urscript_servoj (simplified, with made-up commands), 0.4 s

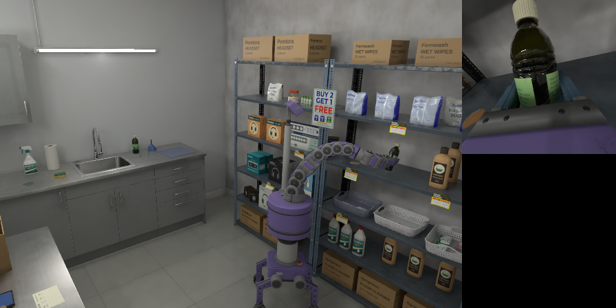R joints 26 12 -3 18 -86 -25 -101, 727 24 1261, 62 78 -13, 76 -63 -13, 68. Torso joints 30. Base. Camera -312 -2328 2003, -6 95 -30, 100 6 0
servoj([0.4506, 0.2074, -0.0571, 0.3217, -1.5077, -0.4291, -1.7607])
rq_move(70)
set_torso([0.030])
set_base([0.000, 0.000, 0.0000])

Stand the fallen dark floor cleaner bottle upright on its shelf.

servoj([0.4190, 0.2940, 0.0323, 0.2700, -1.4023, -0.4913, -1.9417])
rq_move(86)
set_base([0.000, 0.000, -0.0001])
